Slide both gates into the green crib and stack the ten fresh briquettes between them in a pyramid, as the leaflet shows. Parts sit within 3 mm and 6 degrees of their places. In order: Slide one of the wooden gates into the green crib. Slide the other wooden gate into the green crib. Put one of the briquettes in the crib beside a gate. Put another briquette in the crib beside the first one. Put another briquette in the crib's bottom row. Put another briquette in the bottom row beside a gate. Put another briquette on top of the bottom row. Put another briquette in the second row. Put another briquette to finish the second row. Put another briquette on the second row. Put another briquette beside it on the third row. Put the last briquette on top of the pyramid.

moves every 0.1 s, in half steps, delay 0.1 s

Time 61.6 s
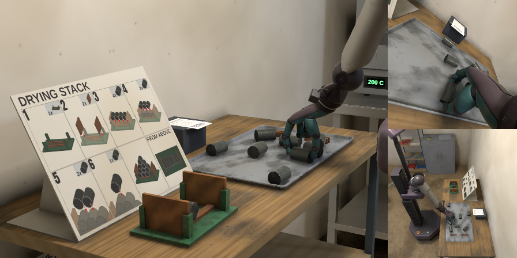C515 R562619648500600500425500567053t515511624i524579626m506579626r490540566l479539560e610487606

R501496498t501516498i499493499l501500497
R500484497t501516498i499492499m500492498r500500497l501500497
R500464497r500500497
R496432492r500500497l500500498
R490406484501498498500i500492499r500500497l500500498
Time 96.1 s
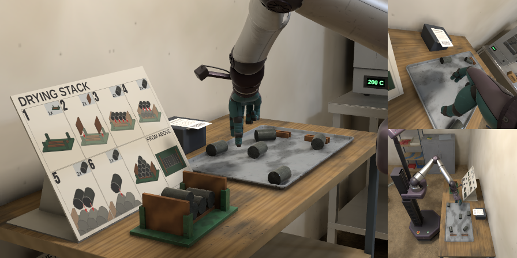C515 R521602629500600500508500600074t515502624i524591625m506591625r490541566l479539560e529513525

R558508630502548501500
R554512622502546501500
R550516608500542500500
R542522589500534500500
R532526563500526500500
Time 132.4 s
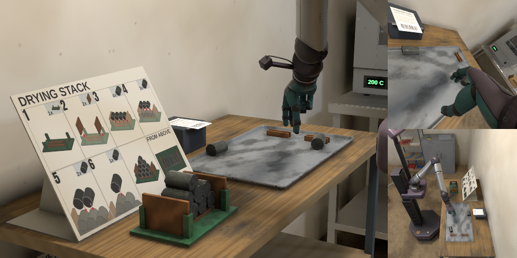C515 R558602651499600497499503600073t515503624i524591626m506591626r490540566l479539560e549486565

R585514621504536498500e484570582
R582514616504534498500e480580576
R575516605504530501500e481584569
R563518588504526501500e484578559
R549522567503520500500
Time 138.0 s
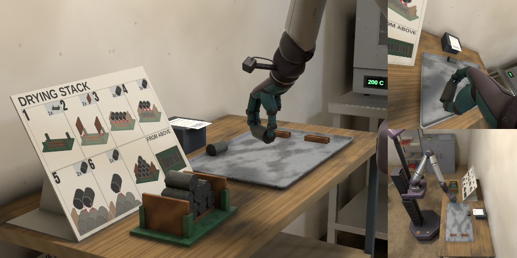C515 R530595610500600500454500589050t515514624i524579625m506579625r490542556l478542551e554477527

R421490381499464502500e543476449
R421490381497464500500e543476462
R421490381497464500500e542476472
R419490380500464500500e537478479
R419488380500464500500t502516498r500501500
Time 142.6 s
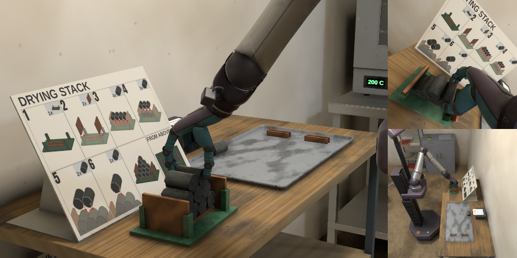C515 R491600552501600500411501546065t515506625i524587626m506586625r490542557l478541551e559480505

Rm500503500r500498506l500499503
Rl500499506
Rr500500503
R503488500r500500502
R503474500r500500502
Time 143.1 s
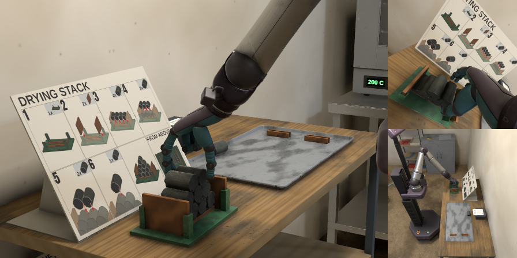C515 R491600552501600500411501546074t515502624i524591626m506591625r490541564l478539559e559480506

R504458508500506500500
R505440522499512502500e549422641
R507436546499522502500r500500501e550430647
R511452573500532503500
R518480593500542500500
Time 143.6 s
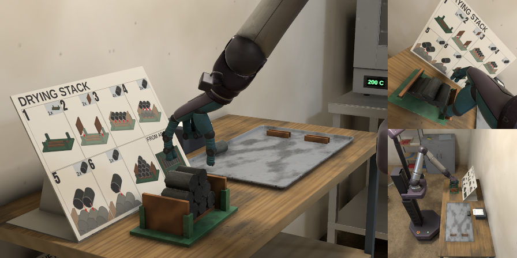C515 R492591557500600499415500553074t515502624i524591626m506591625r490540566l478539559e567468527

R521504606501546498500
R520512613500550500500
R521516616500550500500
R521516616500550500500e466522534
R522516614500550500500e464524535
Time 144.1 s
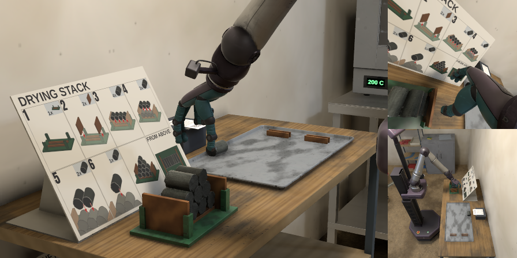C515 R495592578500600499437501577074t515502624i524591626m506591625r490540566l478539559e562470535

R520516613500550500500
R520516613500550500500
R520518613500550500500
R521518616500550500500
R520518613500548500500e465536551
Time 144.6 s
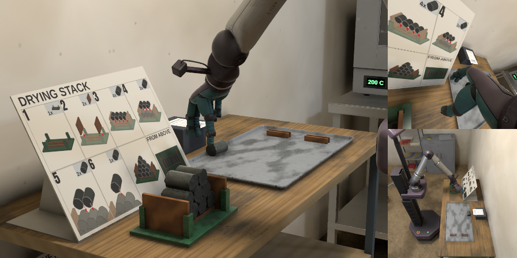C515 R498595601500600499467501595074t515502624i524591626m506591625r490540566l478539559e555476545

R522516614500548500500
R520516613502550501500
R521516616502550501500
R519518615500550500500
R520518613500550500500
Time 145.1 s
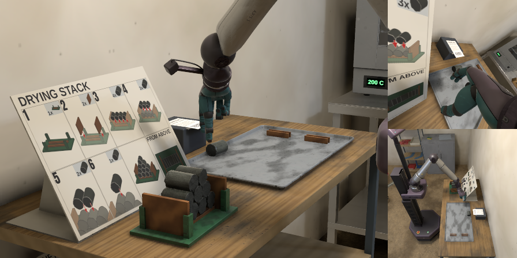C515 R501599624500600499502501600074t515502624i524591626m506591625r490540566l478539559e549484558

R520518613500550500500e487554587
R520516613501548498500e492558591
R520516613500548500500e499562598
R520518613500548500500e500570597
R519520605502546501500e505574596
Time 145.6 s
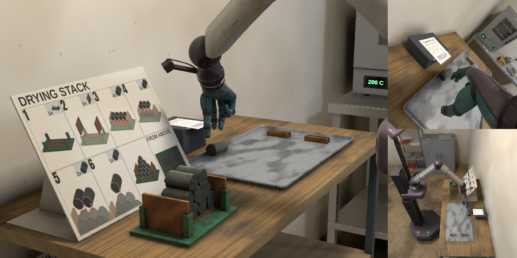C515 R505603647500600499535501594074t515502624i524591626m506591625r490540566l478539559e547495576

R518524593502542501500e504578585
R516526574502536501500e501574567
R512528553500528500500e499566550
R508526532500518500500e500550536
R505522517e503534525
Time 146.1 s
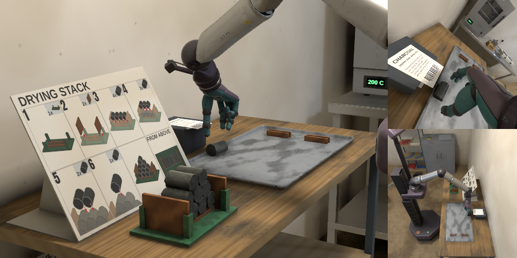C515 R507608664500600499559501581074t515502624i524591626m506591625r490540566l478539559e548509589

R502514507e504520518
hold
hold
hold
hold
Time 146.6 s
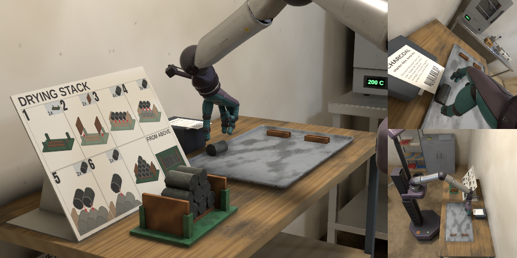C515 R507611665500600499561501580074t515502624i524591626m506591625r490540566l478539559e549511591

hold
hold
R501498498
hold
hold
R501498498
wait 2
R501508498t500505500i500496500m500495500
R501520498
R500536500m500495500
R502546501503502500500t500504500i500496500m500495500
R503544500t500504500m500495500
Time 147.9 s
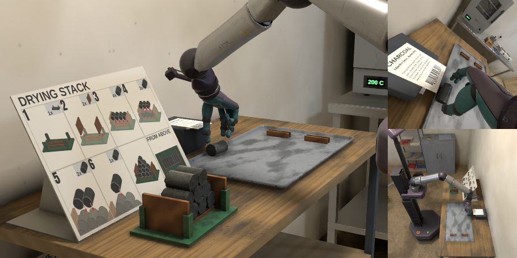C515 R507614665500600499561501580065t515507624i524587626m506586625r490540566l478539559e548514592

R503534500t500504500i500496500m500495500
R501520498500500500500t500504500i500496500m500495500
Rt500504500i500496500m500495500
Rt500504500i500495500m500495500
Rt500499500i500495500m500500499
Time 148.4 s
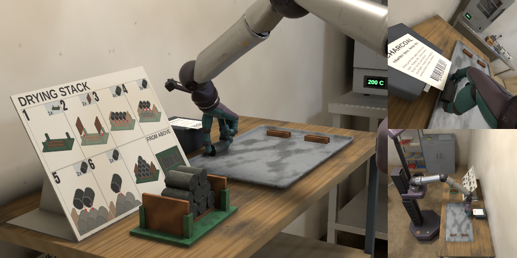C515 R507620665500600500561500579053t515512624i524581626m506580626r490540566l478539559e547517592

Ri500495500
R503498500t500504500i500499500m500498500
R503484500t500512499i499497499m500494499r500500498l501501498
R501466498t501517498i499495499m500492499r500500497
R501436496500494500500i499494499l501501497
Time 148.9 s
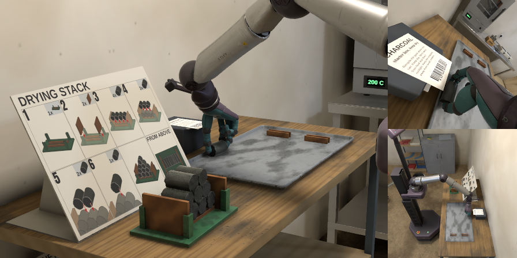C515 R507619665500600500561500579051t515513624i524579625m506579625r490541565l479539558e547516592

R502410488500484500500t501516498i500492499m500491498r500500497e517428478
R498400468500472500500r500500497l500500498
R493404441500462500500l500500498
R489426414500456500500r500500497l500500498
R485450394500452500500
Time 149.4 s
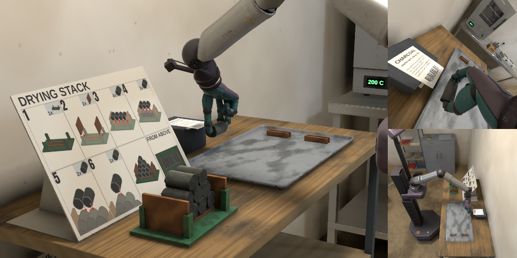C515 R506602659500600500548500588050t515513624i524578625m507578625r491540561l479540555e552498585

R483468382500450500500i499493499r499500497l500501498
R482478378500450500500e517430430
R483480377500450500500e517438430
R483482377500450500500r500501498l500501498e518444432
R483482377498452499500e521448438
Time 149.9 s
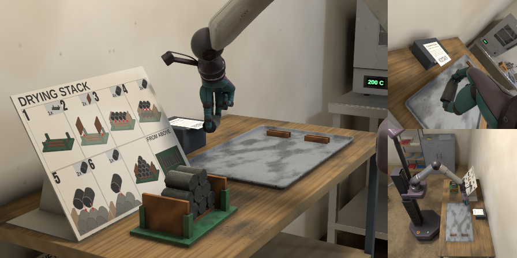C515 R503596636500600501515499599050t515513624i524578625m507578625r490540558l478541553e556483571

R483482377497452500500
R481484375497450500500t501515498r500502499
R483484377499450502500
R483482377500450500500
R484482375500450500500
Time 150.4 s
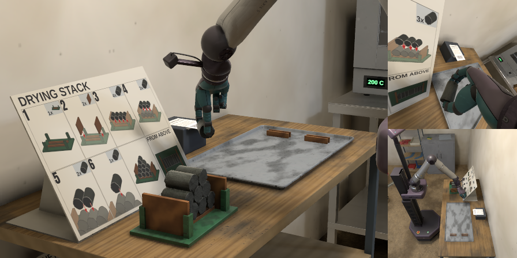C515 R498593611500600500480500598050t515513624i524578625m507578625r490543556l478542551e561474560

R484482375500450500500
R483484377500450500500
R482484378500452500500e522478456
R483482377500452500500
R483482377497450500500
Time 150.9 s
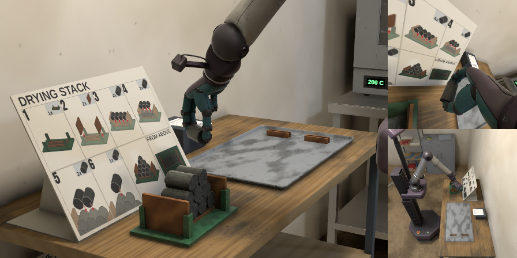C515 R494590586500600501448500585050t515513624i524578625m507578625r490543556l478542551e566469551

R483482377497450500500
R483484380499450502500
R483486382500452500500
R484490391500456500500
R488496406500462500500
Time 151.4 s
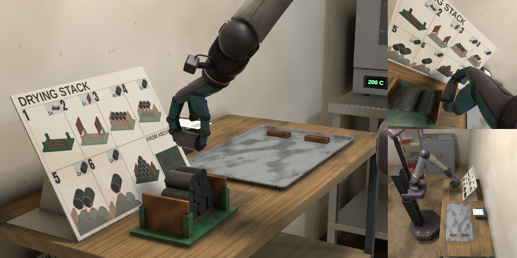C515 R491587561500600500422500563050t515513624i524578625m507578625r490543556l478542551e570466546

R492506427500470500500
R494514449500478500500
R498516470
R500512484
R502506494499498502500
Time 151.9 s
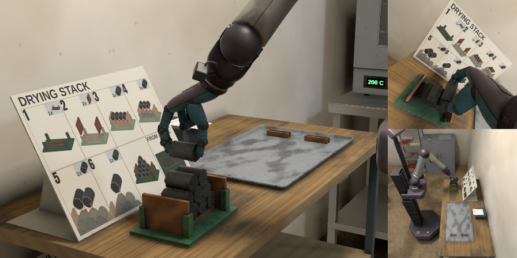C515 R489589549500600501412500548050t515513624i524578625m507578625r490543556l478542551e568467544

hold
hold
hold
hold
hold
hold
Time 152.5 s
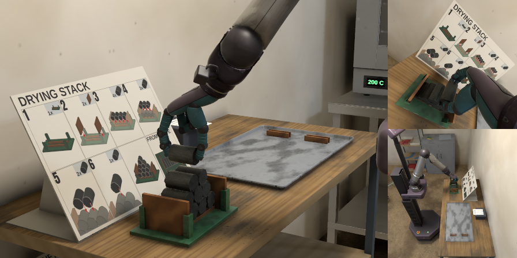C515 R489589548500600500412500548050t515513624i524578625m507578625r490543556l478542551e568467544

R503498502
hold
hold
R503498502
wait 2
R504504501500498500500
R504512501
R504520501498498499500
R504522501e482510491
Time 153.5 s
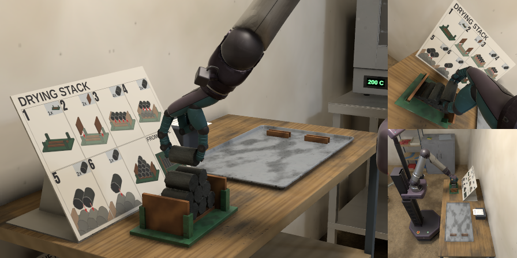C515 R489591549500600500412500547050t515513624i524578625m507578625r490543556l478542551e566468544

R504518501
R503512500
hold
hold
hold
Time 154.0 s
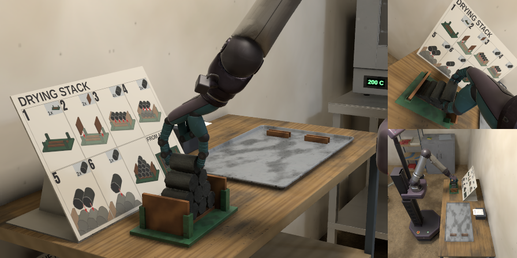C515 R489594549500600500412501547050t515513624i524578625m507578625r490543556l478542551e564469543

hold
Rt500508499i500497500m500495499
Rt500501500i500499500m500499500
Rt500498500i500502500m500502500
Rt500496500i500504500m500504500
Rt500491500i500512500m500512500r500499502l500499501
Rt500485500i500516500m500517500r500497503l501497503
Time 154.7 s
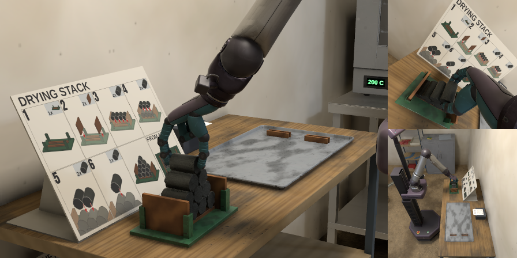C515 R489594549500600500412501547057t515510624i524581625m507581625r490543556l478542551e564469543

Rt500489500m500513500r500498506l500499504
Rr500499504l500499503
Rr500500503l500501504
Rr500500502l501499504
Rr500500502l501499504
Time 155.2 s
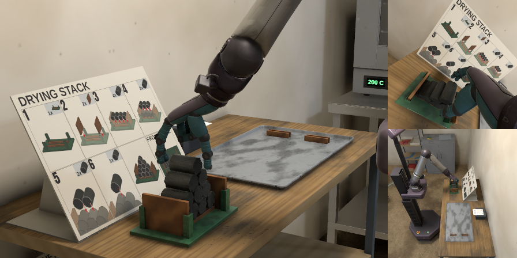C515 R489594549500600500412501547084t515497624i524596625m507596625r490540562l478540556e564469543

Rr500500502
R504490501r500500502
R504478501r500500502
R509458502r500500502
R519434502
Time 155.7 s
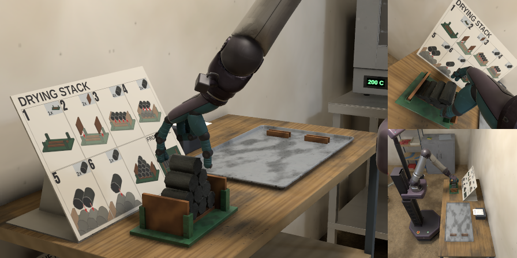C515 R489592549500600500412501547084t515497624i524596625m507596625r490540565l479539559e567468543

R543428506
R579440509
R607460513
R618476515
R613486513
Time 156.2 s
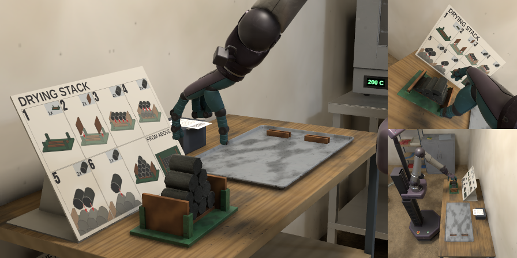C515 R501581550500600500412500547084t515497624i524596625m507596625r490540566l479539559e585460543

R598492511
R577494510
R555496508
R535498505
R520500503
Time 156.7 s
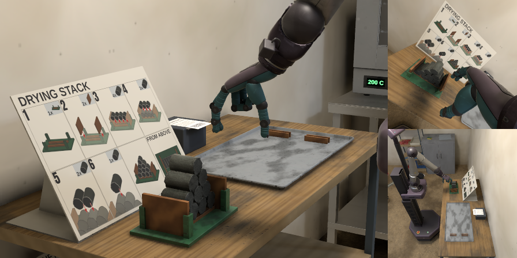C515 R518579552500600500412500547084t515497624i524596625m507596625r490540566l479539559e597457541

hold
hold
hold
hold
hold
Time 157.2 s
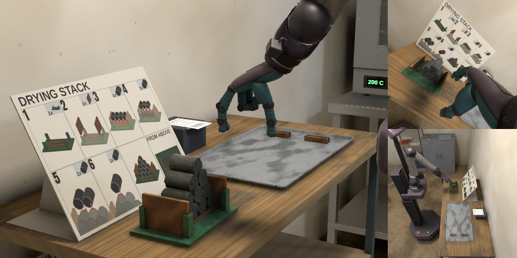C515 R519579552500600500412500547084t515497624i524596625m507596625r490540566l479539559e598457541

hold
hold
hold
hold
hold
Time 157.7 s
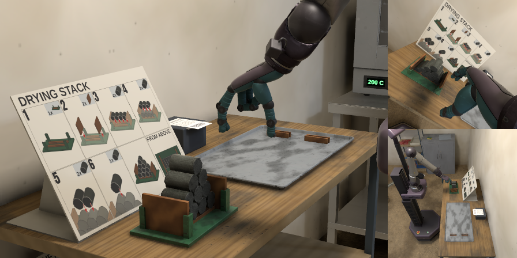C515 R519579552500600500412501547084t515497624i524596625m507596625r490540566l479539559e598457541

done
